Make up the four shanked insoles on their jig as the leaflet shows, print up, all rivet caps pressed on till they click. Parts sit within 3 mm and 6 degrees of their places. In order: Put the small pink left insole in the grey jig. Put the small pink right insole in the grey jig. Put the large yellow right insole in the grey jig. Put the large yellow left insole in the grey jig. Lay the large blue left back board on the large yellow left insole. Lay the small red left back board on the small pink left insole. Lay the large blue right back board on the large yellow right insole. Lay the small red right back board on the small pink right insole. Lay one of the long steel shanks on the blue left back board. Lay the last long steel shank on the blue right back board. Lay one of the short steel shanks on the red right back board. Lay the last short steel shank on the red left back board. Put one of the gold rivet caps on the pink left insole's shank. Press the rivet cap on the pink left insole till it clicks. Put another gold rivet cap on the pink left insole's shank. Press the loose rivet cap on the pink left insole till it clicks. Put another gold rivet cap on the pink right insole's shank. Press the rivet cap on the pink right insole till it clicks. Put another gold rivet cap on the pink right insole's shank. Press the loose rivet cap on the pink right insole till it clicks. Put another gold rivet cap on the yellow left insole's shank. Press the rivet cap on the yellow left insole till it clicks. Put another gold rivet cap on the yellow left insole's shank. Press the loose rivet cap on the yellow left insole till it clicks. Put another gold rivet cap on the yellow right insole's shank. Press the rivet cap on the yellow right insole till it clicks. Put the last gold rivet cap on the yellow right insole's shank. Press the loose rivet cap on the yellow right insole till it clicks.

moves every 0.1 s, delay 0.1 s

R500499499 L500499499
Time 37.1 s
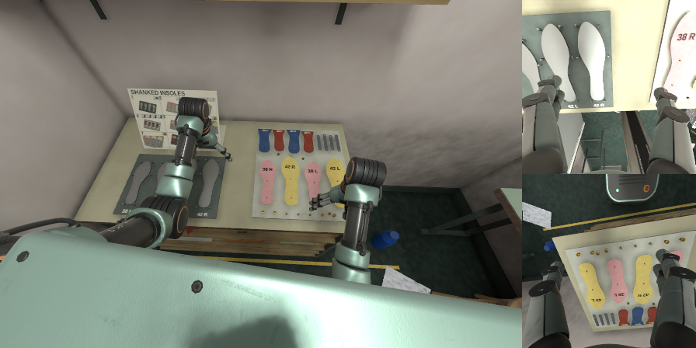C559 R561661312500600500401500515126t500425646i512574647m488574647e545629238 L449661367500600500599500485126t500575645i512426647m488426647e439618289 E508559

E490498
E466495
E432489
E401484
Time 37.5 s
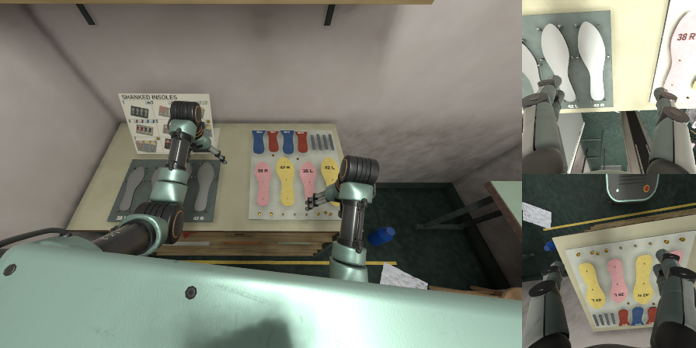C558 R551662318500600500400500504126t500425646i512574647m488574647e544629243 L434662360500600500600500497126t500575645i512426647m488426647e433618282 E502558

E380481
E376481
E389483
E418487
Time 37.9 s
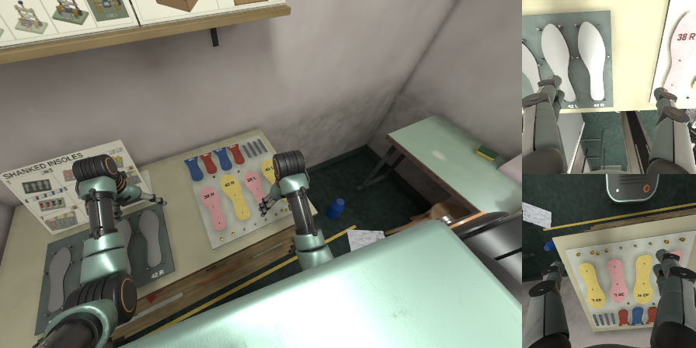C554 R504663332500600500410500455126t500425646i512574647m488574647e534631263 L381663313500600500589500545126t500575645i512426647m488426647e418620244 E473554

hold
hold
hold
hold
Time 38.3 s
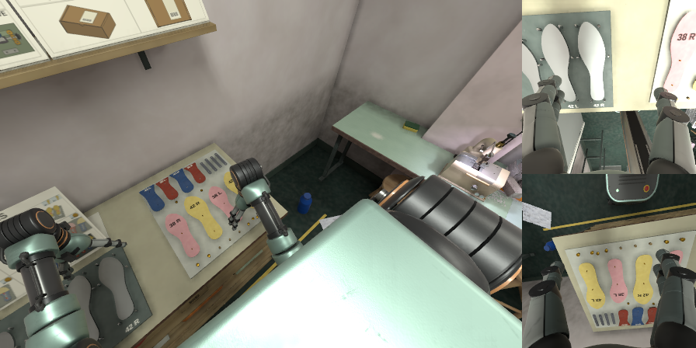C552 R488663331500600500419500442126t500425646i512574647m488574647e528631268 L369664293500600500581500559126t500575645i512426647m488426647e417620230 E464552

hold
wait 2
R495498504t500507500i500493500m500493500 L504504494t500492500i500508500m500508500
R488497511500501500500t500512500i500488500m500488500 L508509488499500501500t500488500i500512500m500512500
R479496521500503500500t500511500i500489500m500489500 L512518478t500489500i500511500m500511500
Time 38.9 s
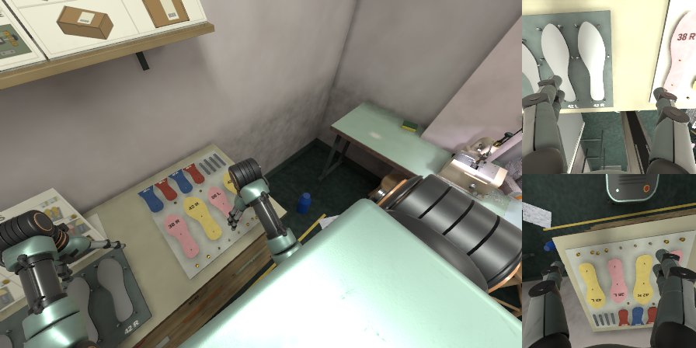C552 R486663333500600500419500441123t500429646i512569647m488569647e526631271 L370665291500600500581500559122t500570646i512431647m488431647e418622228 E464552

R473494529500504500500t500509499i500490499m500490499 L516524471499501501500t500491500i500511500m500511500
R472492537500504500500t500507500i500489500m500489500 L520528465498501502500t500493500i500511500m500511500
R476490542501505501500t500506500i500489500m500489500 L522526463498501502500t500494500i500511500m500511500
R487488545501506501500t500506500i500488500m500488500 L524524461498501502500t500494500i500511500m500511500
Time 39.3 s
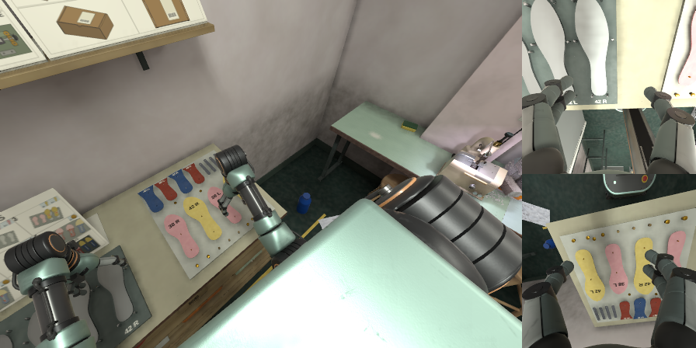C552 R476661346501600499416500446096t500441646i512555647m488555647e519626287 L377675279498600497581503558096t500558646i512445647m488445647e427629214 E464552

R499488546500507501500t500507500i500489500m500489500 L526521460498501502500t500494500i500511500m500511500
R513487545500508501500t500507500i500489500m500489500 L527519459498501501500t500493500i500511500m500511500
R524487543501508500500t500508500i500495500m500495500 L527516459498501501500t500492500i500511500m500511500
R532488539501507500500t500509500i500495500m500495500 L528513458498502501500t500491500i500512500m500512500
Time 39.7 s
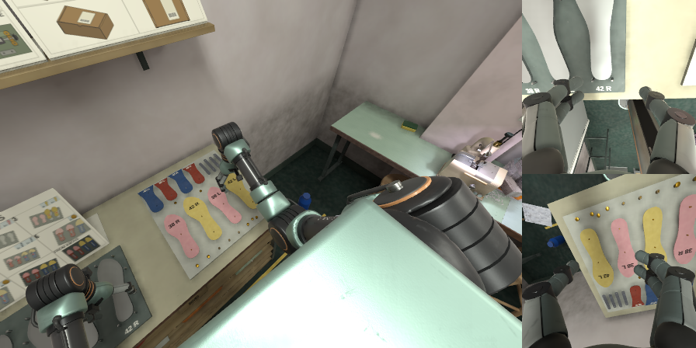C552 R476656366500600499410500456075t500449646i512542647m488542647e522621306 L387684261496600495582507557075t500551646i512458647m488458647e438632197 E464552

R536489536501506501500t500509500 L529511457498502501500t500491500i500512500m500512500
R538489533500506501500t500499500 L529507458498502501500t500491500i500512500m500512500
R538488533500507500500t500511498i500488498m500488498 L529504458498502501500t500490500i500506500m500506500
R536489534500506500500t500502500i500498500m500498500 L530501458498502501500t500489500i500506500m500506500
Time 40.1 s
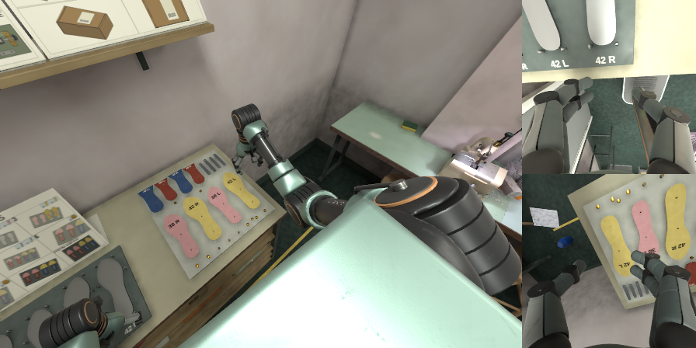C552 R491652381500600500407500464065t500456646i512538647m488538647e534615319 L399688244493599492584510554050t500540646i512472647m488472647e449630180 E464552

R531490532501506500500t500514498i500492499m500492499 L530498459499503501500t500488500
R523491525501505500500t500499501i500505501m500505501 L530494460499503501500t500497499i500504499m500504499
R515493517500503500500t500498500 L527493463499502500500t500487496i500511497m500511497
R507496508 L521493471499502500500t500497499i500502499m500502499
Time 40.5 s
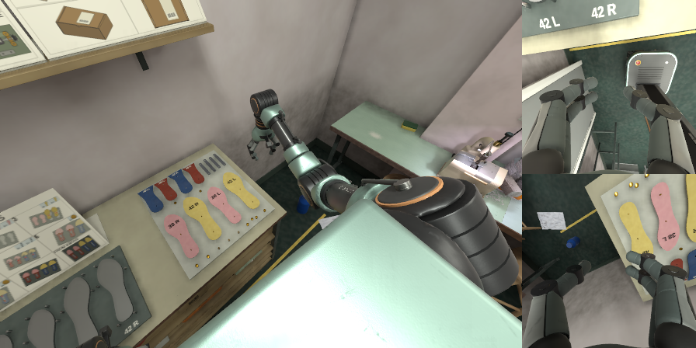C552 R502648394500600500404500472052t500464645i512534647m488534647e539609326 L411687227491599491586512550035t500529646i512477646m488477646e459623163 E464552

L514495481t500488497i500507498m500507498
L507498491t500500501i500495501m500495501
L502499497
Lt500504502
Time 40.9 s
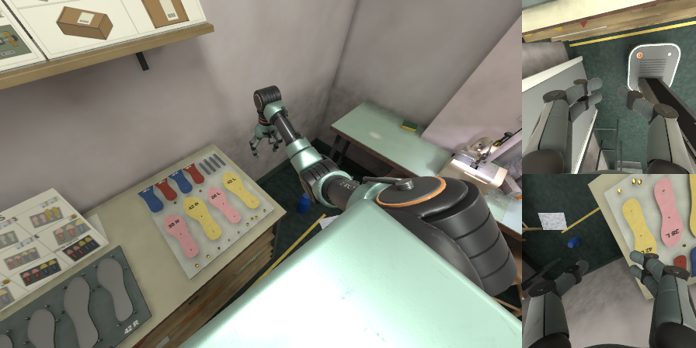C552 R503648395500600500404500472059t500461645i512537647m488537647e539609327 L416686221491599491586512549023t500521644i512481645m488481645e462619158 E464552

Li500498501m500498501
hold
hold
R501498498 L500500498
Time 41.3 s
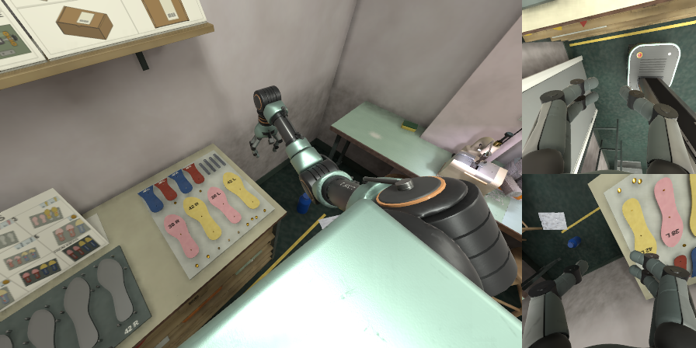C552 R503648395500600500404500472059t500461645i512537647m488537647e539609327 L416686221491599490586512549030t500524645i512477647m488477647e462619158 E464552

R501497498 L501499497
L501499498
hold
hold
hold
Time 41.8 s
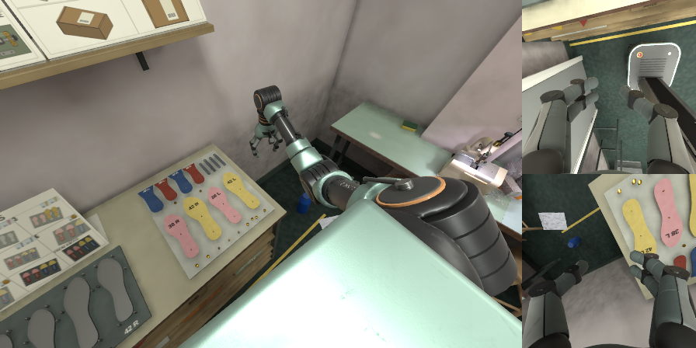C552 R504647395500600500404500472059t500461645i512537647m488537647e540609327 L416685220491599490586512549030t500524645i512477647m488477647e462619158 E464552

B499499503
B494497512
R501499498 B487494527
B480490541
R503497496501501500500 B474486553
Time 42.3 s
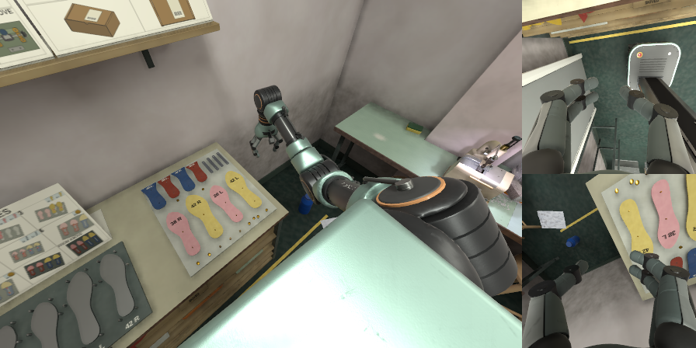C552 R504648394500600499404500472059t500461645i512537647m488537647e541609325 L417686220492599490586512549030t500524645i512477647m488477647e466619155 E464552

B469483563
B466482570
B465480575
B466480573
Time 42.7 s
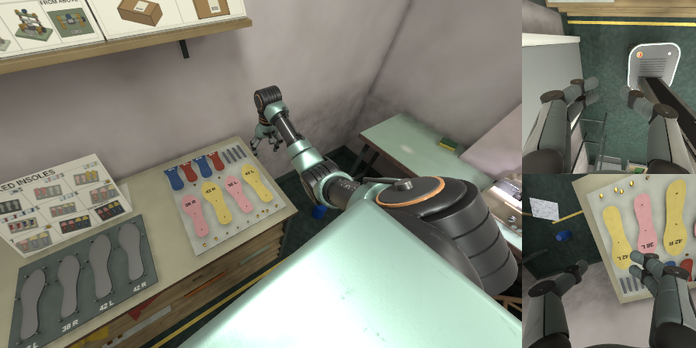C552 R504647395500600500404500473059t500461645i512537647m488537647e539609327 L417685220492599491586512549030t500524645i512477647m488477647e466619156 E464552

B467481570
B469483565
B474486556
B481490541
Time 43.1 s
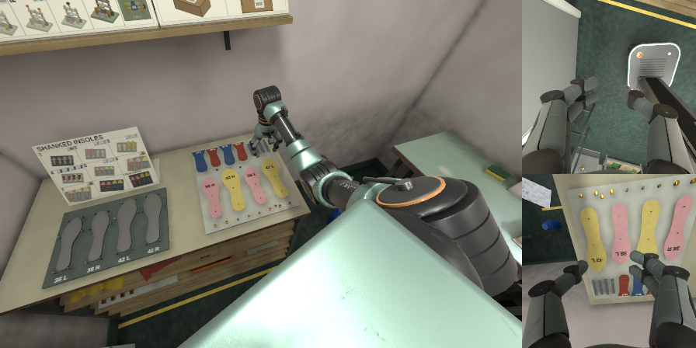C552 R503647395500600500404500473059t500461645i512537647m488537647e538609327 L416685221492599491586512549030t500524645i512477647m488477647e464619157 E464552

B487493528
B494497513
hold
hold
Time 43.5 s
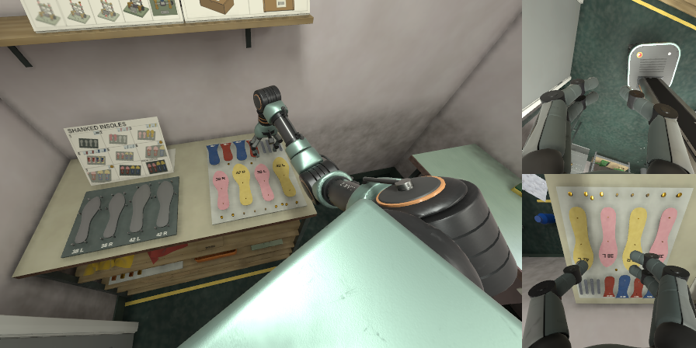C552 R503647395500600500404500473059t500461645i512537647m488537647e539609328 L416685221491599491586512549030t500524645i512477647m488477647e461619159 E464552

hold
hold
hold
hold
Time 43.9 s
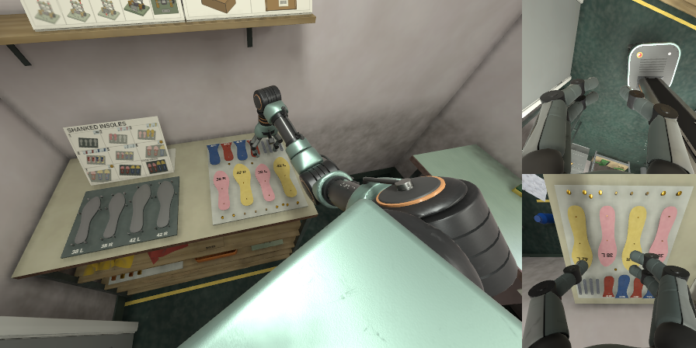C552 R504647395500600500404500473059t500461645i512537647m488537647e540609326 L417685220492599490586512549030t500524645i512477647m488477647e463619158 E464552

hold
hold
hold
hold
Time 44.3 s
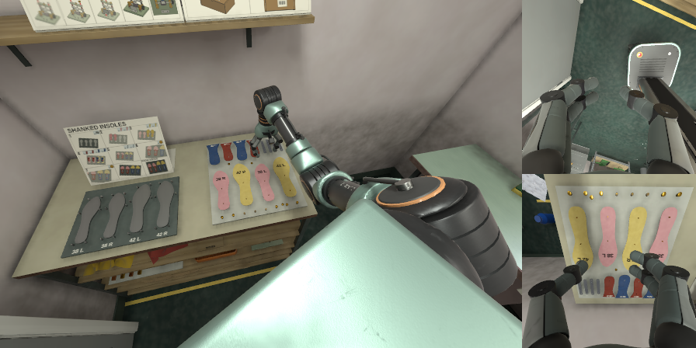C552 R504647395500600500404500473059t500461645i512537647m488537647e539609327 L416685220491599490586512549030t500524645i512477647m488477647e462619158 E464552

R501500498 L501500499
R501503498e500505500 L501504498e500505500
R501509499e499510501 L501510498e499511500
R500515499e499516501 L500516499e499518500
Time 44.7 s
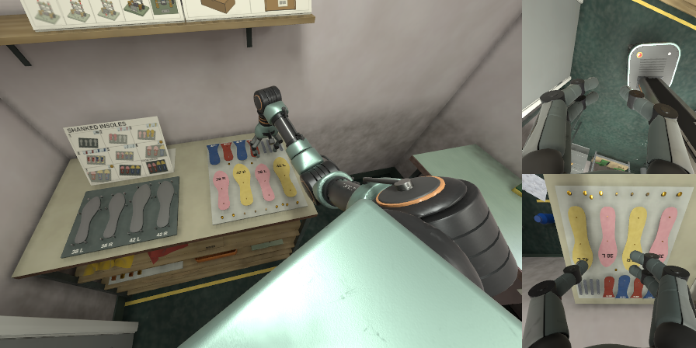C552 R504648395500600500404500473059t500461645i512537647m488537647e540610327 L417686220491599490586512549030t500524645i512477647m488477647e462620158 E464552

R500520499e499520500 L500520500e500521501
R500524499e500522499 L500525500e500522502
R500526499e500522499 L500526499e501522502
R501524498e499522499 L500524498e500522501
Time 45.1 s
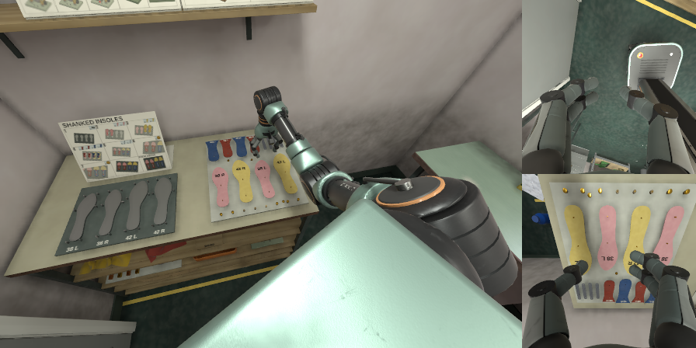C552 R504649395500600500404500473059t500461645i512537647m488537647e540611326 L417687220492599490586512549030t500524645i512477647m488477647e463621158 E464552

R501520499e500521500 L500520499e500521500
R501520499e499521500 L500521499e500522500
R500518499e499520501 L500519499e500521500
R500519499e499520500 L500520499e500521500
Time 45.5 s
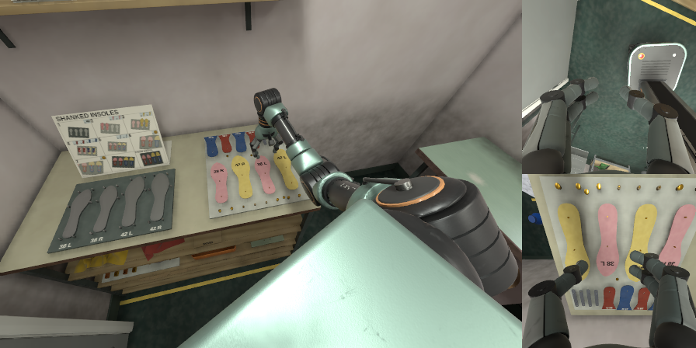C552 R504649395500600500404500473059t500461645i512537647m488537647e540611326 L416687220491599490586512549030t500524645i512477647m488477647e463620158 E464552

R500518499e499520500 L500519499e500521500
R500519499e499521500 L501520499e500521500
R500520499e499521500 L501520499e500522500
R500520499e500521500 L500520499e500522500
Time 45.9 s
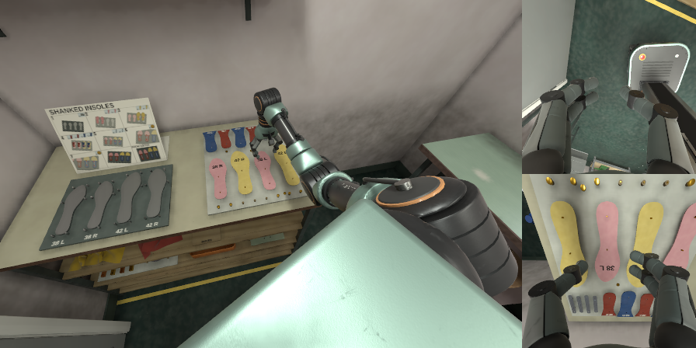C552 R504649395500600500404500473059t500461645i512537647m488537647e540611326 L417687220492599490586512549030t500524645i512477647m488477647e463620158 E464552

R500520499e500521500 L500521499e499522501
R500519499e500521500 L500521499e499522500
R501519499e500521500 L500520499e500521500
R501521499e500521500 L500521499e500522501
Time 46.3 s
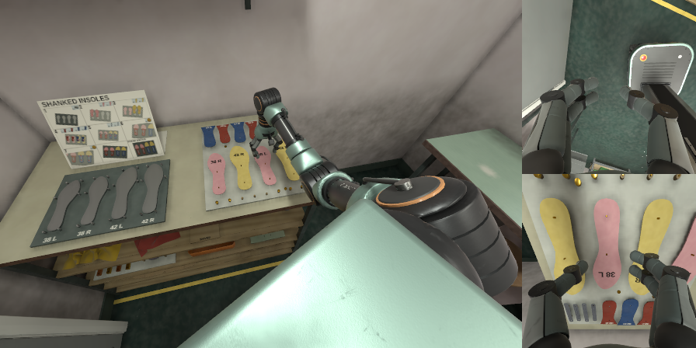C552 R504649395500600500404500473059t500461645i512537647m488537647e540610327 L416687220491599490586512549030t500524645i512477647m488477647e463620158 E464552

R501520498e500521500 L500520499e500522501
R500516498e499520501 L500516500e499521500
R500511499e499517502 L500512499e499519499
R500505499 L501506499
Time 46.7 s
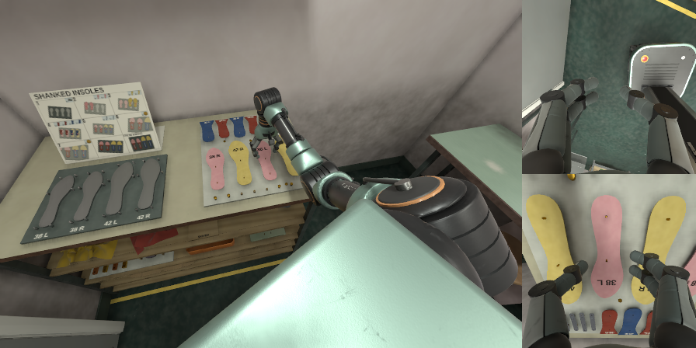C552 R504648395500600500404500473059t500461645i512537647m488537647e540610327 L416686220491599491586512549030t500524645i512477647m488477647e462620158 E464552

hold
hold
hold
hold
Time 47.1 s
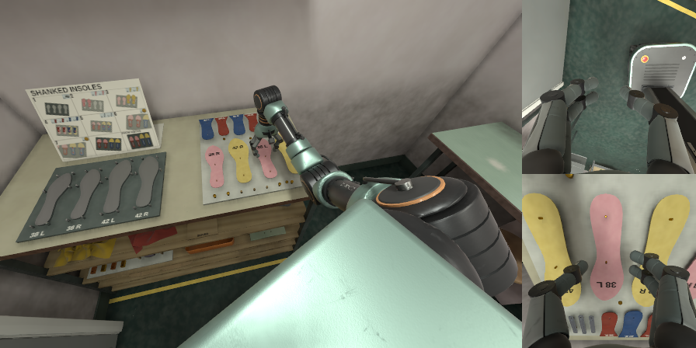C552 R504647395500600500404500473059t500461645i512537647m488537647e540609327 L417685220491599490586512549030t500524645i512477647m488477647e462619158 E464552

R499505501
R499511502
R499513502 L500500499
R499513501
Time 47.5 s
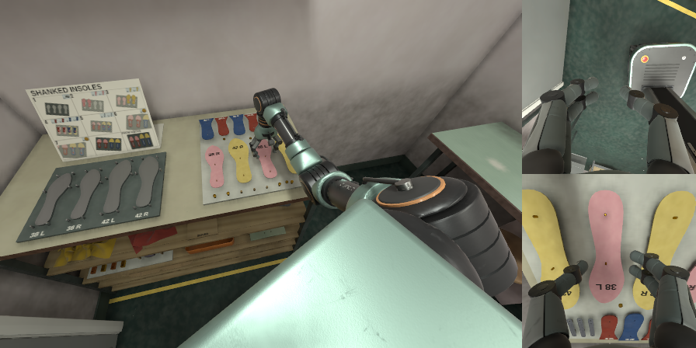C552 R503651396500600500404500473059t500461645i512537647m488537647e539609327 L417686220491599490586512549030t500524645i512477647m488477647e462619158 E464552

R499508500
hold
hold
hold
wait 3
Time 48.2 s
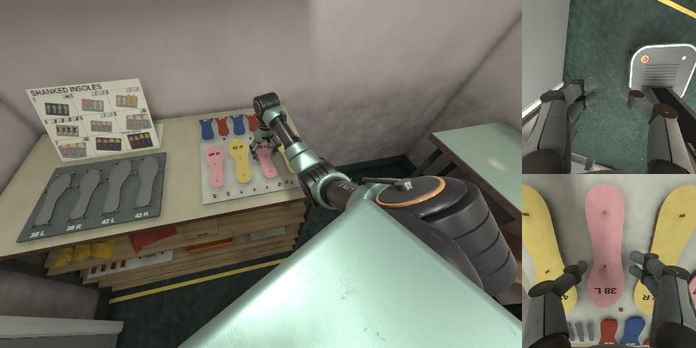C552 R503654396500600500404500473059t500461645i512537647m488537647e538610326 L417686220491599490586512549030t500524645i512477647m488477647e462619158 E464552

hold
hold
R500499500
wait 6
R501503498
R501507498
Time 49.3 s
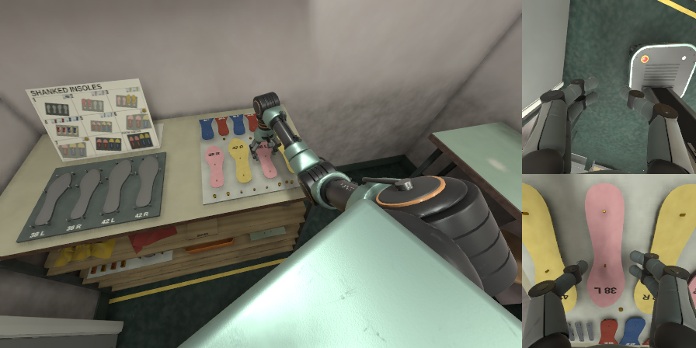C552 R503654396500600500404500473059t500461645i512537647m488537647e538610326 L417686220491599490586512549030t500524645i512477647m488477647e462619158 E464552

R501512498500499500500
R501515499
R501515499
R501511499
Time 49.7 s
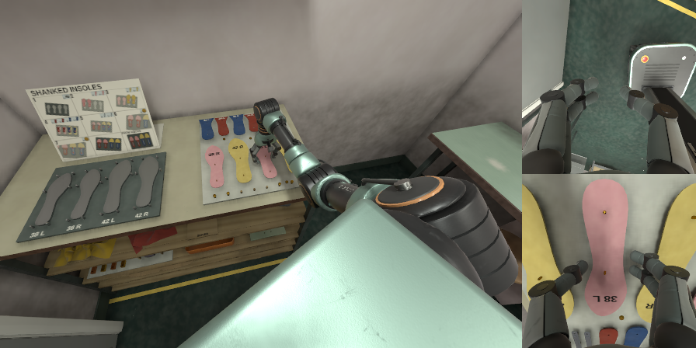C552 R503660396500600500404500472059t500461645i512537647m488537647e538611325 L417686220491599490586512549030t500524645i512477647m488477647e462619158 E464552

R501507499
R501503499
R500501499
R500501499
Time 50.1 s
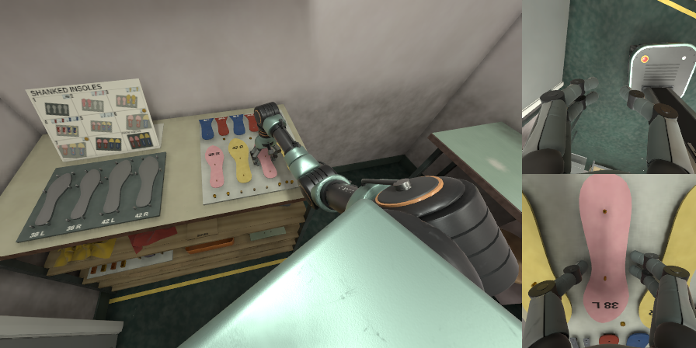C552 R503663396500600500404500472059t500461645i512537647m488537647e538611325 L417686220491599490586512549030t500524645i512477647m488477647e462619158 E464552

hold
R500501499
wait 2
R501500499
R501499499t500504500i500496500m500496500
Rt500505500i500495500m500495500
Rt500505500
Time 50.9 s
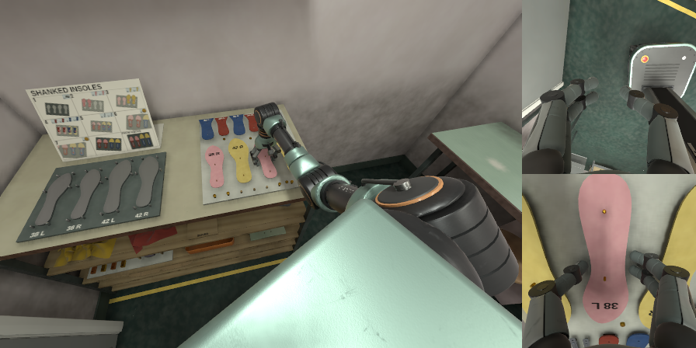C552 R503663396500600500404500472056t500463645i512536647m488536647e538611325 L417686220492599490586512549030t500524645i512477647m488477647e462619158 E464552

Rt500505500i500495500m500495500
Rt500505500i500495500m500495500
Rt500499500i500495500m500499500
Rt500504499i500497499m500497499
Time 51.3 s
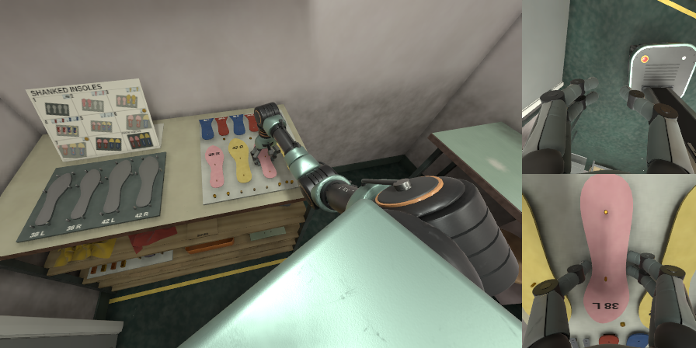C552 R503663396500600500404500472049t500466646i512532647m488533647e538611325 L417686220491599490586512549030t500524645i512477647m488477647e462619158 E464552

Rt500509498i500495498m500494498
Rt500513497i500493498m500491498
R500498499
R500496499i500492499
R500493499t500511498m500491499
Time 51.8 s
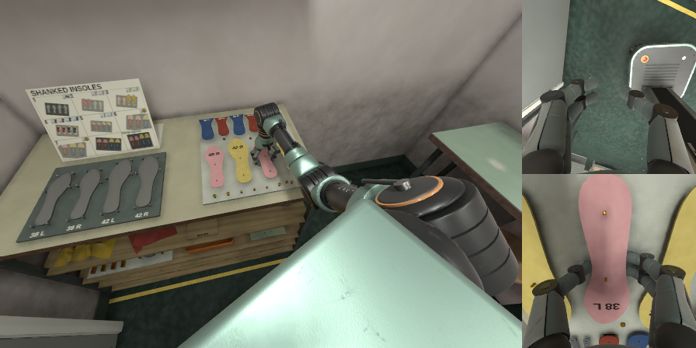C552 R503663396500600500404500472047t500467645i512531646m488532646e538611325 L417686220491599490586512549030t500524645i512477647m488477647e462619158 E464552

R500490500
R500486500
R500484499
R501486499
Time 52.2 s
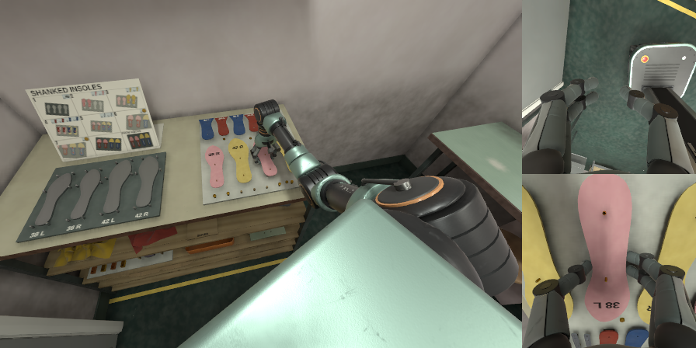C552 R503658396500600500404500472047t500468645i512531646m488532647e539610325 L417686220491599490586512549030t500524645i512477647m488477647e462619158 E464552

R501489499
hold
hold
hold
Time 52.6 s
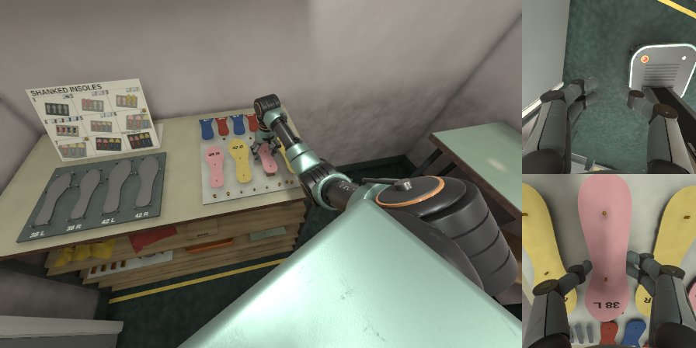C552 R504655396500600500404500472047t500468645i512531646m488532647e539610326 L417686220491599490586512549030t500524645i512477647m488477647e462619158 E464552

B502502503
B507507511
B514515523
B521524536
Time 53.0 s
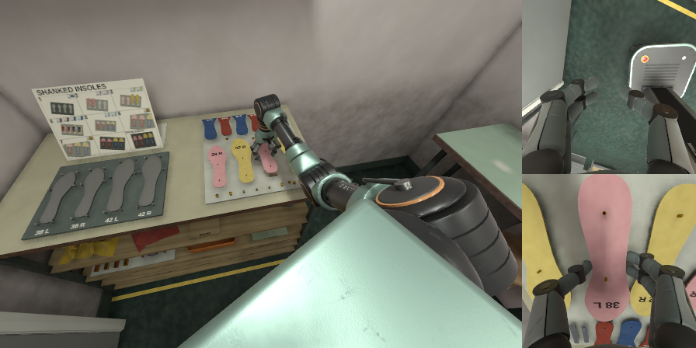C552 R503655396499600500404499472047t500467645i512531646m488532647e537610326 L415685220491599490586513549030t500524645i512477647m488477647e460619158 E464552

B528533548
B533539557
R498498499 B538545567
B540549573
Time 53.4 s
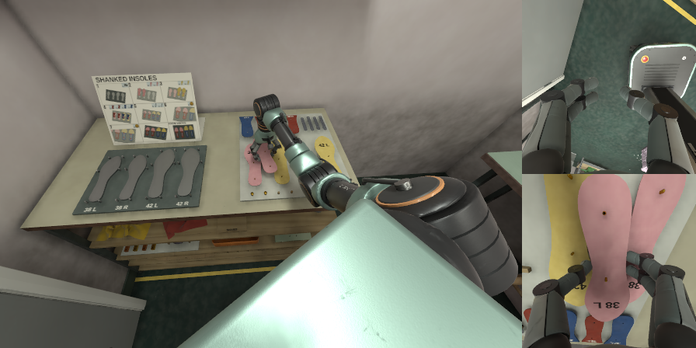C552 R503655396500600500404500472047t500467645i512531646m488532647e538610326 L416685220491599490586512549030t500524645i512477647m488477647e461619158 E464552

B541551575
B543554579
B543553578
B542553577
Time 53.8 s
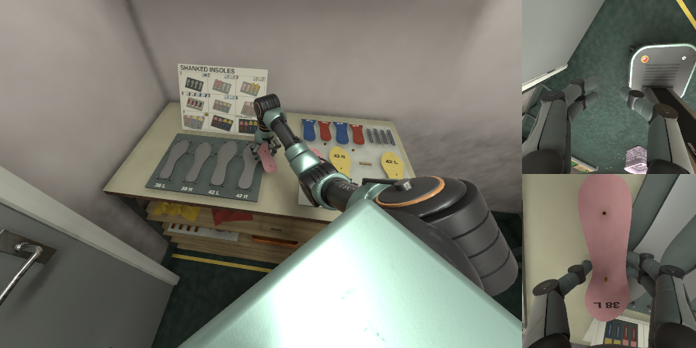C552 R504655396500600500404500472047t500467645i512531646m488532647e539610325 L417686220492599490586512549030t500524645i512477647m488477647e462619157 E464552

B540550573
B536544565
B532537556
B527531548
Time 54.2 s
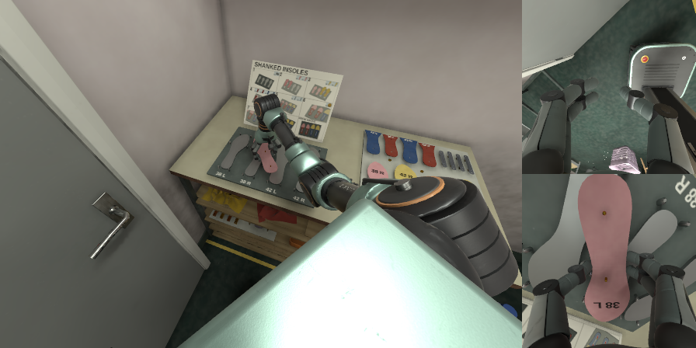C552 R504655396501600500404501472047t500468645i512531646m488532647e540610326 L417686220492599491586512549030t500524645i512477647m488477647e464619157 E464552

R503499499 B520524536
B512515522
B506506510
hold
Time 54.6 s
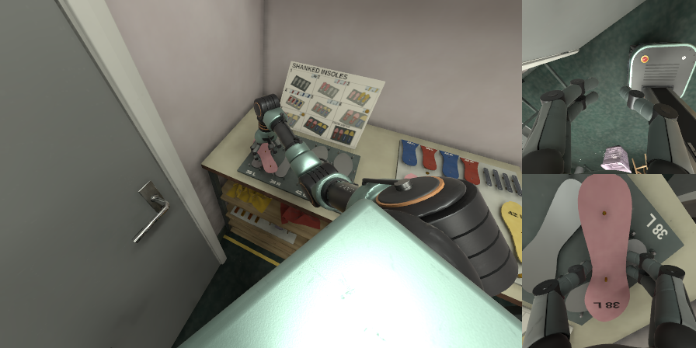C552 R504655396501600500404501472047t500468645i512531646m488532647e541610326 L418686220492599491586512549030t500524645i512477647m488477647e464619158 E464552

hold
hold
hold
hold
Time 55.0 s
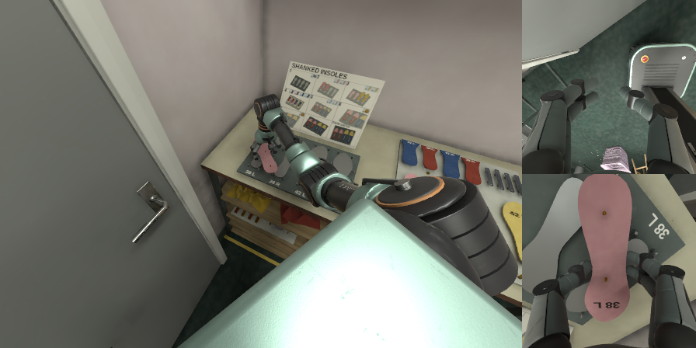C552 R503655396500600500404500472047t500468645i512531646m488532647e538610326 L416685220491599490586512549030t500524645i512477647m488477647e462619158 E464552

hold
hold
hold
hold
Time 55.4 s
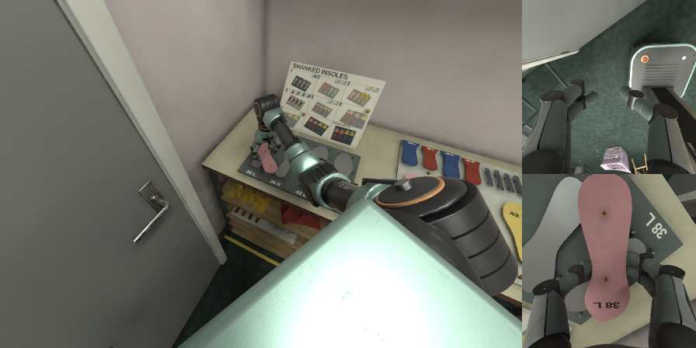C552 R503655396500600500404500472047t500468645i512531646m488532647e539610326 L417686220491599490586512549030t500524645i512477647m488477647e462619158 E464552

hold
R500499501500503500500
R500499503500506500500
R499498506501511500500
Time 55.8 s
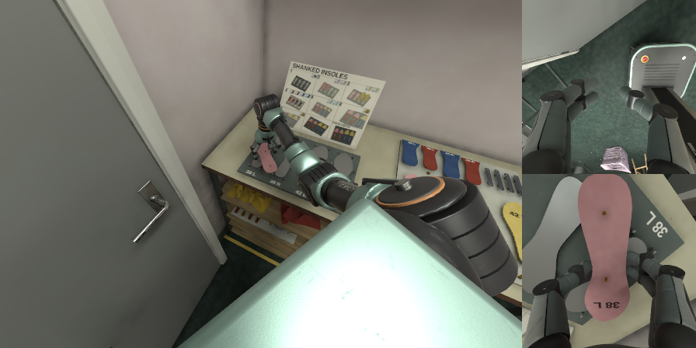C552 R503655397500600500403500476047t500468645i512531646m488532647e538609326 L417686220492599490586512549030t500524645i512477647m488477647e462619158 E464552

R499498508501515500500
R499498510501517500500
R499499511501518500500
R499499512501519500500
